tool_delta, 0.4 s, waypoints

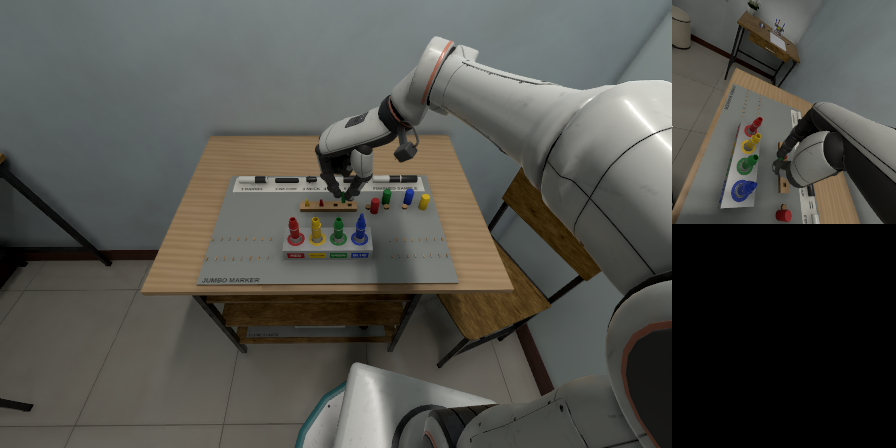R 16 444 452, -1 100 1, -93 -1 37, 0, tips 21 53 176, 23 78 178, 9 62 94, -14 59 83, -31 58 75. Camera 1435, 0 78 63, 100 0 0

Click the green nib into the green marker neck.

R537496499500501499500t500505499i501494498m500500500r500500500l501500500
